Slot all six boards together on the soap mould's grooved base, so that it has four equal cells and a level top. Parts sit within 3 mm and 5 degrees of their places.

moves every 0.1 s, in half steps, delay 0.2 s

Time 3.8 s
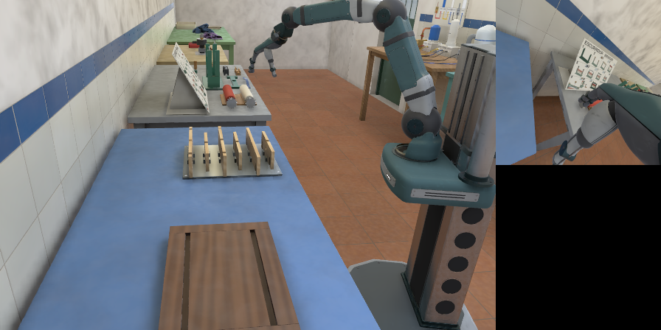C524 R513573640500600500424500565096t515488623i521606624m504606625e606515568

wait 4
Re500490500
hold
R500502500e498484501
Re498484501
Re498480501
Re499480502
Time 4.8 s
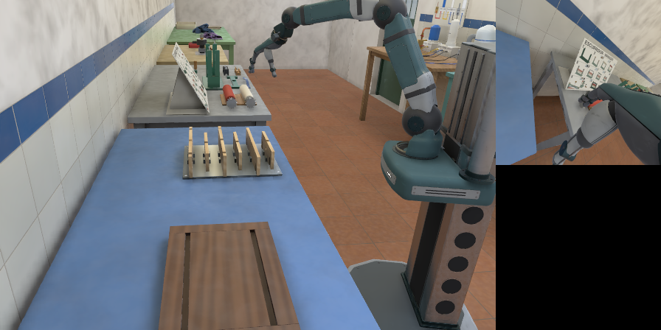C524 R513573640500600500424500565096t515488623i521606624m504606625e605513568

Re499478502
Re497476503
Re497474503
Re497474503
Re495472504
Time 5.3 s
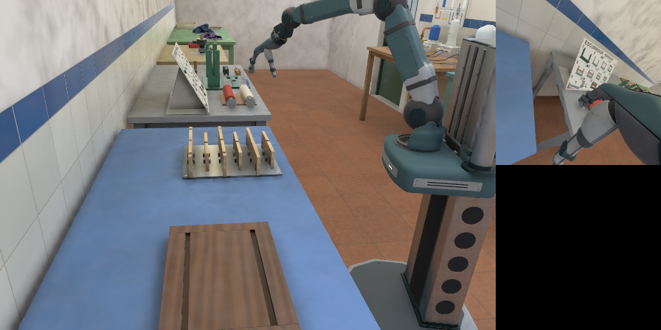C524 R513573640500600500424500565096t515488623i521606624m504606625e605507568

Re495470504
Re493468506
Re493466506
Re491466507
R500502500e491466507
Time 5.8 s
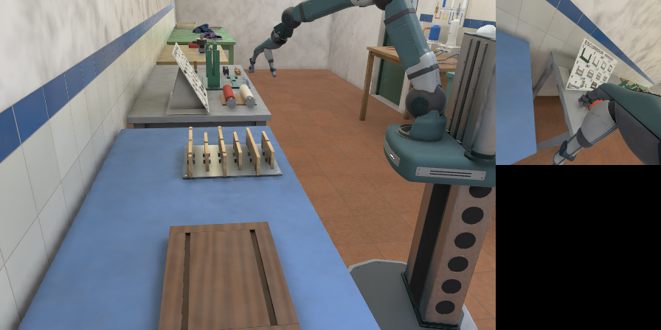C524 R513573640500600500424500565096t515488623i521606624m504606625e604500569

Re491466507
Re490466507
Re490466509
Re490466509
Re490466509
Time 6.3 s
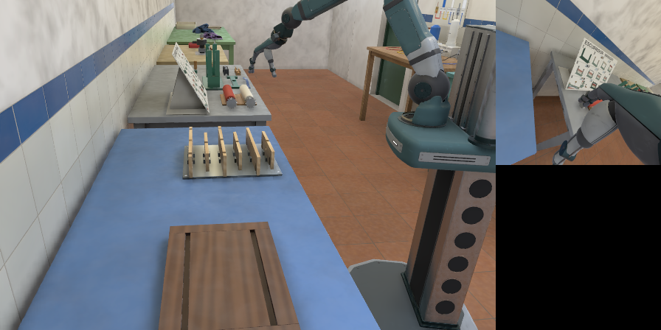C524 R513573640500600500424500565096t515488623i521606624m504606625e601490571

Re488468510
Re488468510
Re488468510
Re486468510
Re487468512
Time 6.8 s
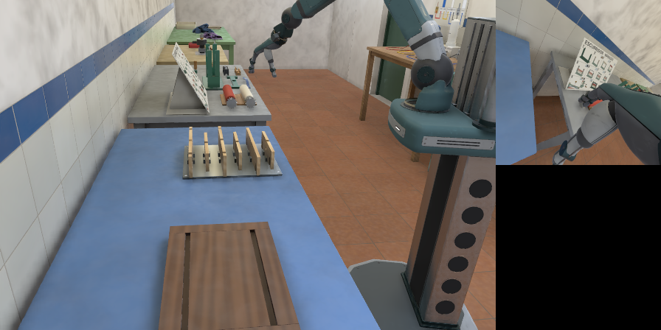C524 R513573640500600500424500565096t515488623i521606624m504606625e598482574

Re487470512
Re487472512
Re487472512
Re487472512
Re487474512
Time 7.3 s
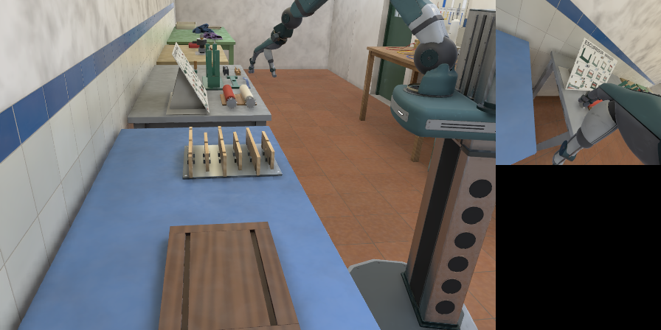C524 R513573640500600500424500565096t515488623i521606624m504606625e595474577

Re487474512
Re487474512
Re485476513
Re485476513
Re485476513
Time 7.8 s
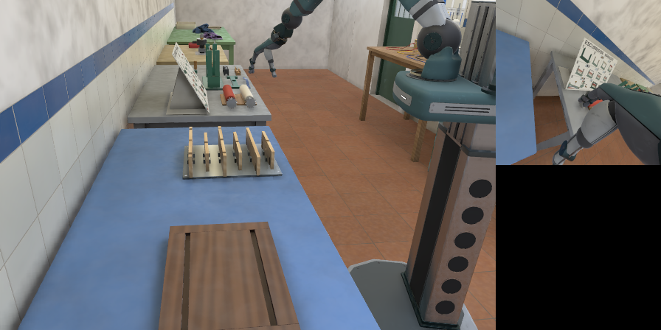C524 R513573640500600500424500565096t515488623i521606624m504606625e591467580

Re485476513
Re485478513
Re485478513
Re485478513
Re485480513
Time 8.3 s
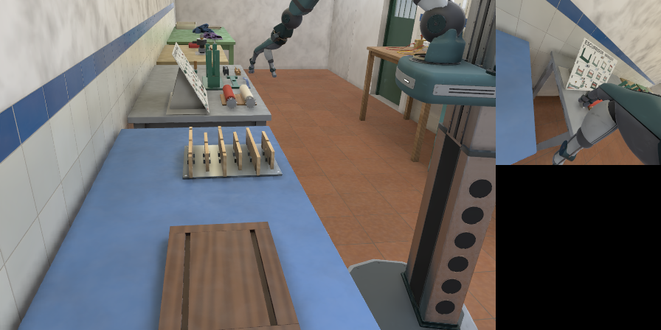C524 R513573640500600500424500565096t515488623i521606624m504606625e587460584

R500498500e488484510
Re490486509
Re490488509
Re492488508
Re491490507
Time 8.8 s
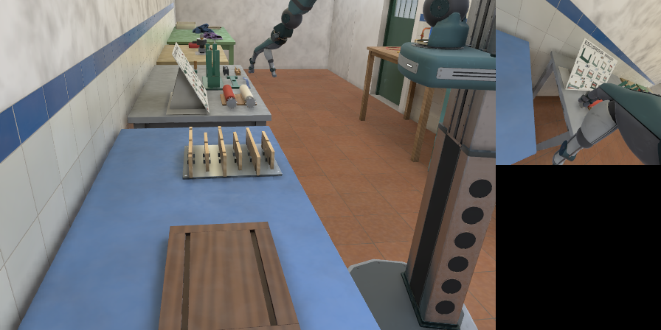C524 R513573640500600500424500565096t515488623i521606624m504606625e583456587

Re493490506
Re493492506
hold
Re497494503
hold
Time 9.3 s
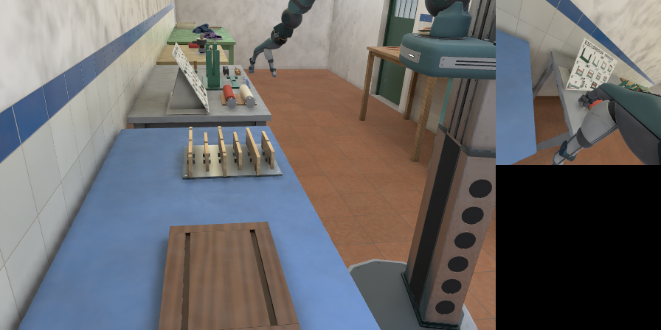C524 R513573640500600500424500565096t515488623i521606624m504606625e581453588

Re497494503
hold
hold
hold
hold
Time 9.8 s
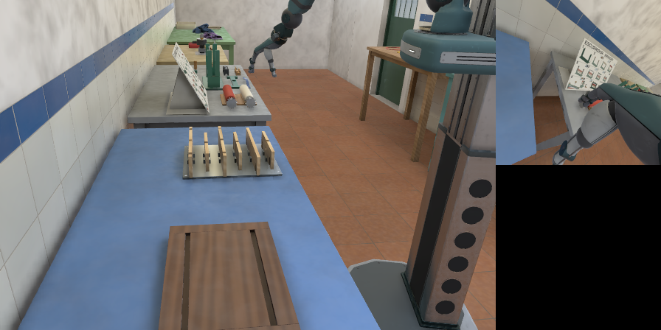C524 R513573640500600500424500565096t515488623i521606624m504606625e580452589

R479500462500492500500t500501500i500499500
R456502423500484500500t500506502i500496501m500498500
R446502403500482500500t500503501m500496500
R447504400500482500500t500504501i500496501m500495500
R454504401498482501500t500501500i500498500m501500500
R458504400498482501500t500507501i500495501m500499500
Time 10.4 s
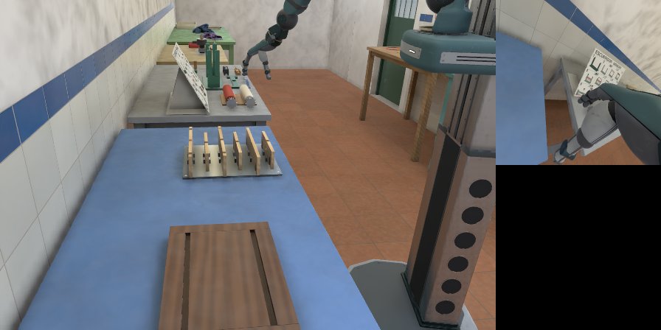C524 R506574628500600499418500558096t515492624i521602625m504604625e576452584

R458502395500480500500t500503500i500497500m500495500
R462504392500480500500t500507501i500495501m500496500
R468504393498482501500t500501499i500498499m500496500
R472504393498482501500t500504500i500498500
R476504392498480501500t500514501i500492501m500494500
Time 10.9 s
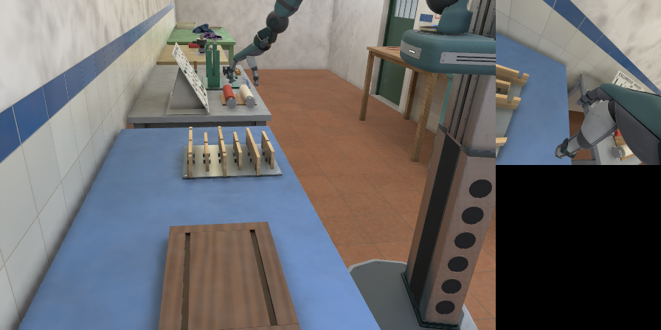C524 R495575601500600499409500542085t515498625i521597626m504599625e570451572

R480504389498480501500t500503500i500496500
R483504388498480501500m500495500
R490504389498480501500t500500499m500499500
R494504390498480501500t500500499i500499499m500496500
R496504389498480501500t500506500i500495500
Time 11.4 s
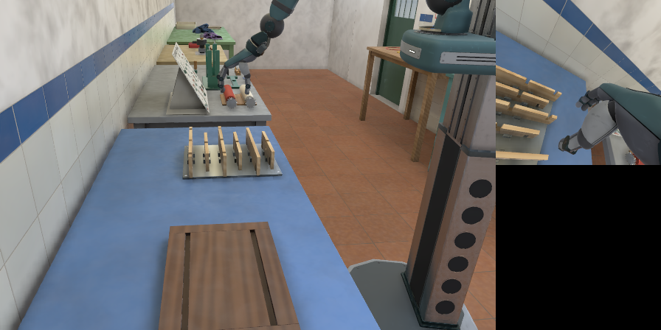C524 R488576573500600498403500525072t515505625i521590626m504593625e566451559

R502504387498480501500t500501500i500497500m500496500
R506504388498480501500t500507500i500495500
R511504389498480501500t501515499i500490500m500495500
R515504390498480501500t500503500i500496500m500495500
R519506391498480501500m500495500
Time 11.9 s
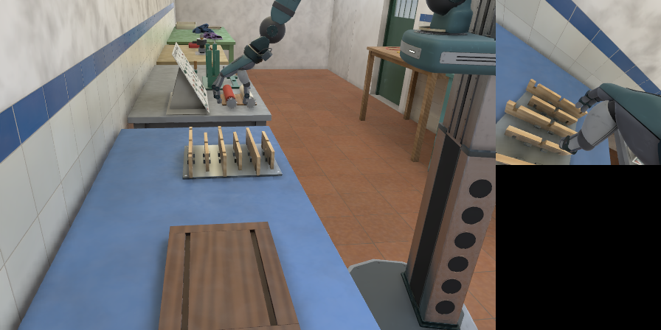C524 R488577547500600497400500509065t515508625i521587625m504589625e564451546

R524506392498480501500t499497500i500499500m500495500
R528504393498480499500t500503500i500497500m499500500
R530504392498480499500t500503500m500496500
R535504395498480501500t500507499i500495499
R542504397498480501500t500503500i500497500m500495500
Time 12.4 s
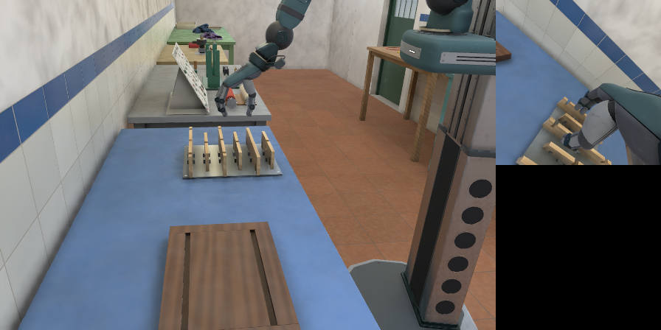C524 R493579516500600497401500489052t515514624i521580625m504582625e565450532

R546504398499480498500t500503500i500498500m500499500
R549504399499480498500t500510498i500493499m500496499
R551504401498480501500t500502500i500498500m500498500
R556504403498480501500t500510498i500493499m500495499
R561504406500480500500t500498501i500499501m500496500
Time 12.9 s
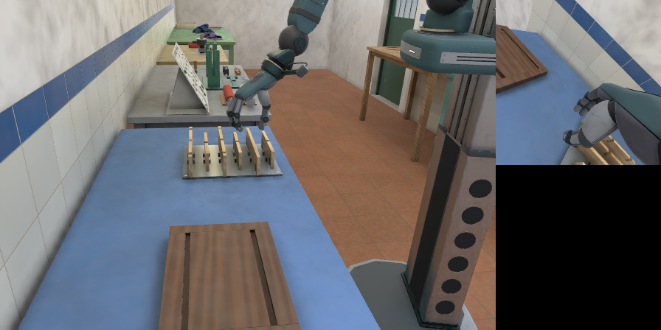C524 R504580490502600496404500470040t515521624i521574625m504577625e569450519

R564504408500478500500t500501501i500497501m500496501
R567504411498480499500m500496501
R571506414498480499500t500503500i500496500m500495500
R577506418499480498500t500502499m500499499
R575504425499480498500t500509498i500493498m500497499
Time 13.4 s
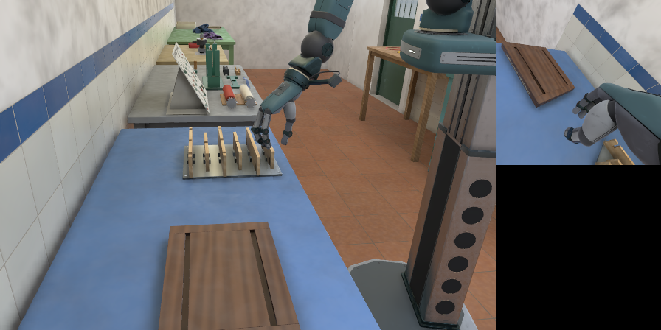C524 R519581466502600496412500453031t515525624i521570626m504571626e575450506

R547502454498488501500t500503500i500497500m500499500
R520500482t501508499i500495499m500496500
Rt501512497i500492498m500494499
Rt500496501i500503500m500499500
hold
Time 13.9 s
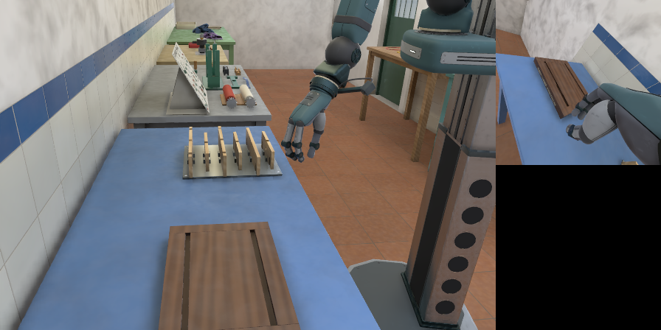C524 R533582451503600495419500442019t516531623i521563625m504567625e581450498

Rt499490502i500507502
B503500497
B510500486
B521499471
R492502502 B532499455
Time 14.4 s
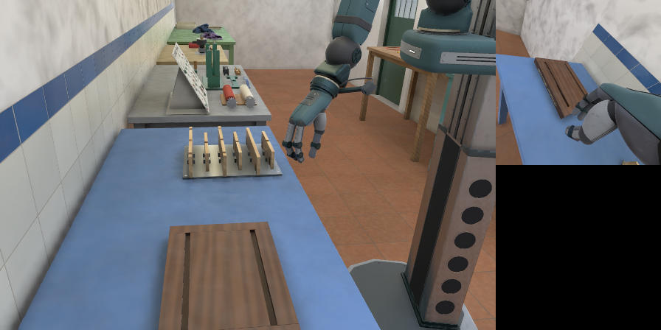C524 R533582451503600495419500442023t515528624i521566625m504566625e581450498

B541498444
B547497435
R501500502 B552497429
B554496428
B553496428
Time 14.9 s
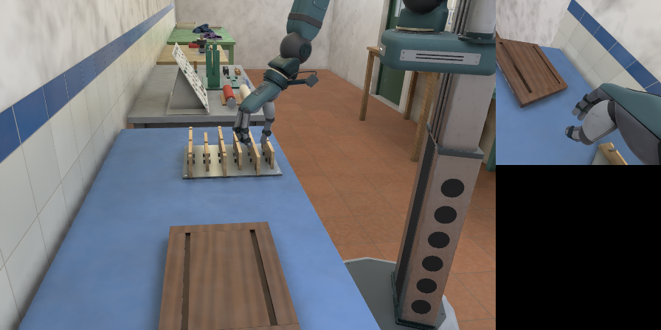C524 R505582472502600495411500454024t515528624i521566626m504566625e557450514

B549497434
B543498443
B535498452
B525499465
R502498499 B514499481
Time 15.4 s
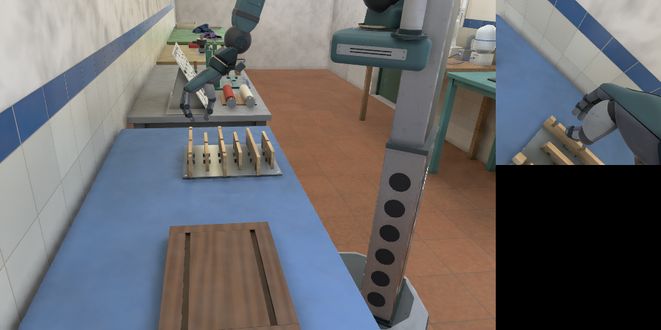C524 R466582518501600494402500479024t515528624i521566626m504566625e527450544

R503498497
R505498495
hold
hold
hold
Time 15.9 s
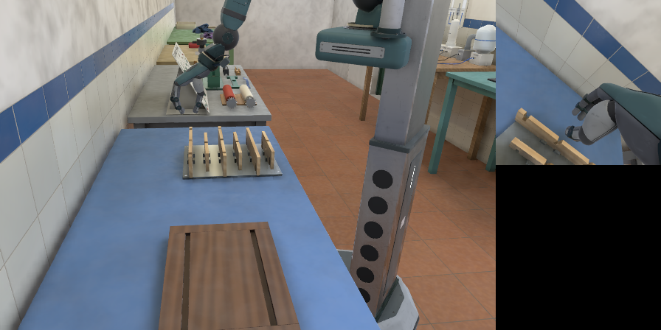C524 R456582535500600494401500487024t515527624i521566626m504566625e520450553

hold
hold
R499536502
R497570505
R497584505
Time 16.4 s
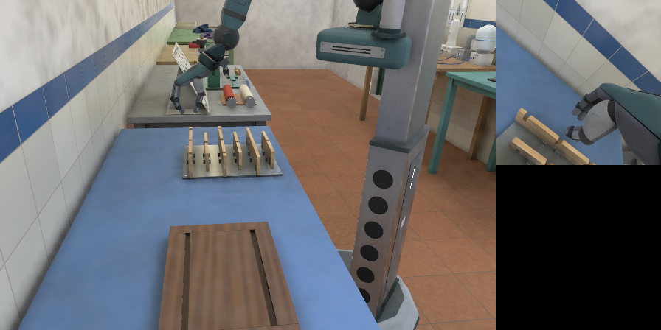C524 R456582535500600494401500487024t515527624i521566626m504566625e520450553

R497576505
R501546504
R501516504
hold
hold
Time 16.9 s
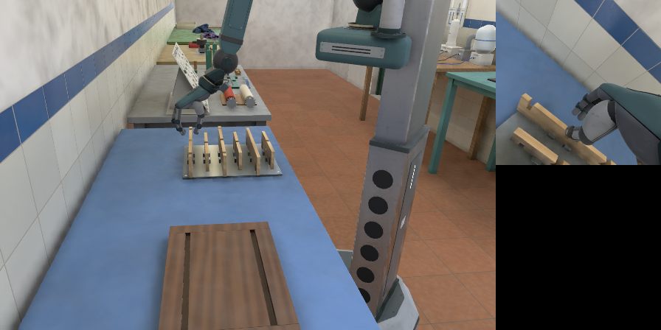C524 R455599536501600495401500488024t515527624i521566626m504566625e513465552

R500500500
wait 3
R503526495
R504554493500498500500
R502562493
R499550498
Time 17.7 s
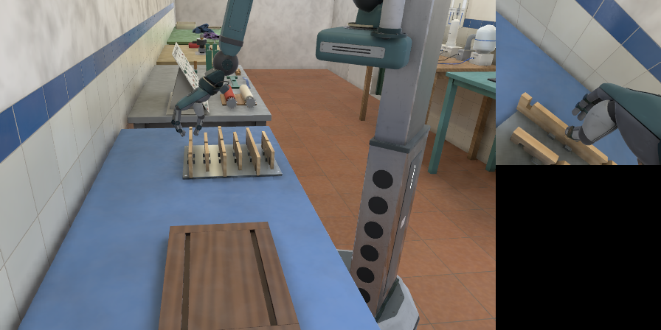C524 R455602536500600494401500488024t515527624i521566626m504566625e512467552

R502530499
hold
hold
Rt500505500i500494499m500496500
hold
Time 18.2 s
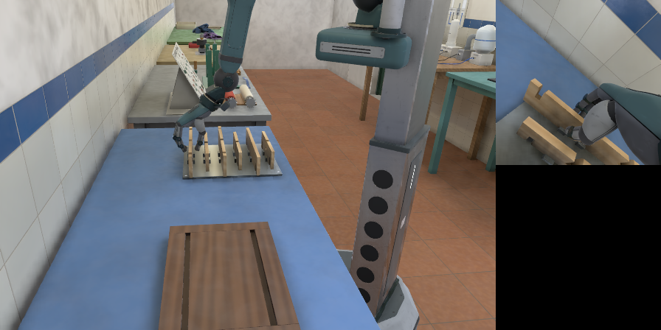C524 R456613535500600494401500487024t515527624i521566626m504566625e509476551

Ri500495500m500496500
Rt500504500i500496500m500496500
Ri500496500m500496500
Rt500503500i500495500m500496500
Rt500504500i500496500m500496500
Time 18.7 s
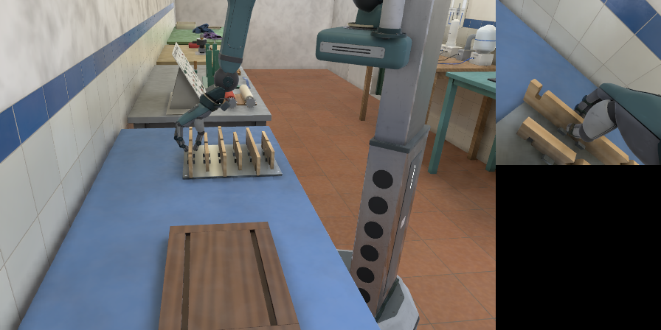C524 R456613535500600494401500487012t515533624i521559625m504560625e509476551

Rt500499500i500501500m500496500
Rt499500500i500499500m499500500
Rt500507498i500495498m500499499
Rt501514496i499490497m500497498
Rt502518494i499488496m501495498
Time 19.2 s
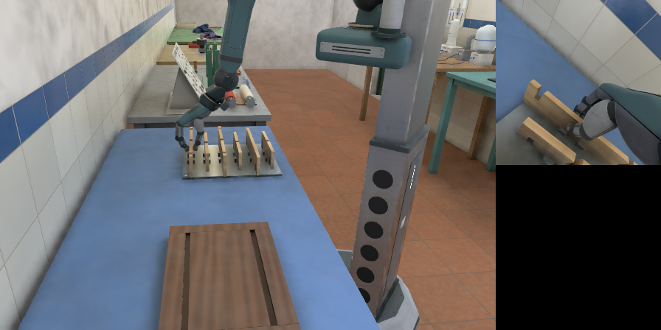C524 R456613535500600494401500487009t515534625i521557626m504557625e509476551

Rt502516494i499489496
Rt502516494i499488495m500494497
hold
Rm500495498
hold
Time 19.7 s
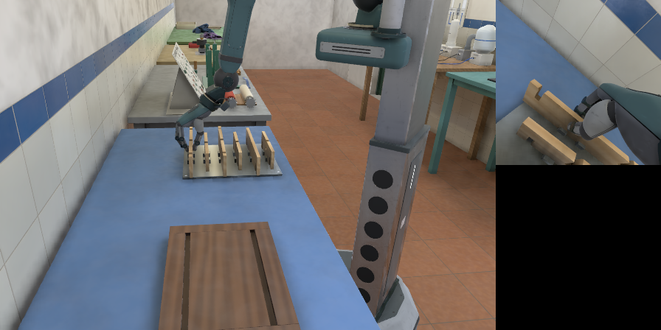C524 R456613535500600494401500487005t515536624i520556625m504556625e509476551

R501496502
R501480502
R500460500
R500448500
R500442500
R501436502
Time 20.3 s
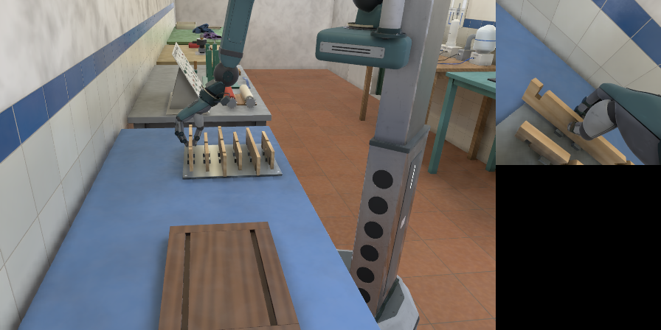C524 R456607535500600494401499487005t515536624i520556625m504556625e510473551

R500430500
R498422494502498499500
R493422483502496499500
R479442456504488499500
R466466429506480500500
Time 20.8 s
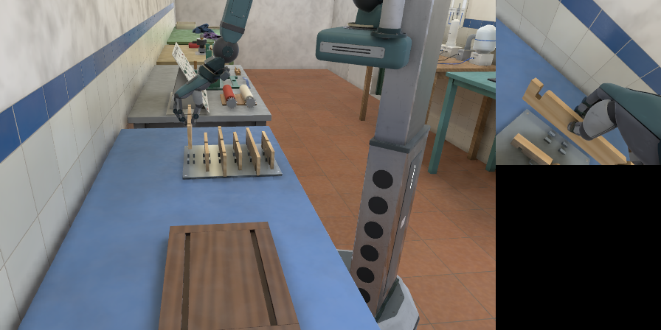C524 R455591535500600495401499486005t515536624i520556625m504556625e516457552

R460486409507476502500
R462496402507474502500
R468500401507474502500
R474500406505476503500
R485500440502486501500
